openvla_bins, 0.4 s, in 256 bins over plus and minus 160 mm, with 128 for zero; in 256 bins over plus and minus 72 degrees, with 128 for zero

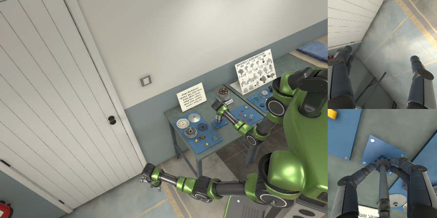R 470 84 1669, 15 70 70, -52 66 -55, 33, tips 0 -26 145, 12 24 146, -12 24 146. L -92 521 1359, -29 51 81, 86 52 -1, 126, tips 0 75 145, 12 -74 147, -12 -74 147. Base. Camera 2184, -15 -69 -71

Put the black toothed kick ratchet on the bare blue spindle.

128 129 129 128 128 128 38 128 123 130 128 133 130 128 133 130 128 128 128 128 128 128 255 128 128 128 128 128 128 128 128 128 128 128 128
